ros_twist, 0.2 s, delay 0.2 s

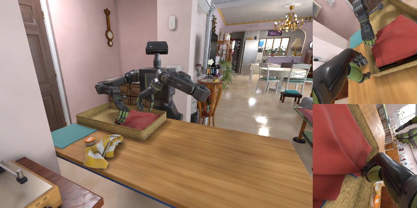R 484 -44 862, 39 -2 -92, 6 100 0, 0, tips 13 39 125, 20 52 126, 3 50 126, -13 47 122, -28 49 109. L 496 158 989, 8 2 -100, -18 98 1, 28, tips 15 -25 124, 21 -69 125, 4 -68 126, -13 -69 122, -27 -71 109. Base. Camera 1241 603 1295, -85 -43 -31, -45 89 -1

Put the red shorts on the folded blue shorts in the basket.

right_twist: {linear: {x: 0.023, y: 0.046, z: 0.001}, angular: {x: 0.01, y: -0.06, z: 0.04}}
right_gripper: {position: 0.000}
right_thumb: {thumb_x: 0.000, thumb_y: 0.000, thumb_z: 0.000}
right_index: {index_x: 0.000, index_y: 0.000, index_z: 0.000}
right_middle: {middle_x: 0.000, middle_y: 0.000, middle_z: 0.000}
right_ring: {ring_x: 0.000, ring_y: 0.000, ring_z: 0.000}
right_little: {little_x: 0.000, little_y: 0.000, little_z: 0.000}
left_twist: {linear: {x: 0.000, y: 0.000, z: 0.000}, angular: {x: 0.00, y: 0.00, z: 0.00}}
left_gripper: {position: 0.028}
left_thumb: {thumb_x: 0.000, thumb_y: 0.000, thumb_z: 0.000}
left_index: {index_x: 0.000, index_y: 0.000, index_z: 0.000}
left_middle: {middle_x: 0.000, middle_y: 0.000, middle_z: 0.000}
left_ring: {ring_x: 0.000, ring_y: 0.000, ring_z: 0.000}
left_little: {little_x: 0.000, little_y: 0.000, little_z: 0.000}
cmd_vel: {linear: {x: 0.000, y: 0.000}, angular: {z: 0.00}}
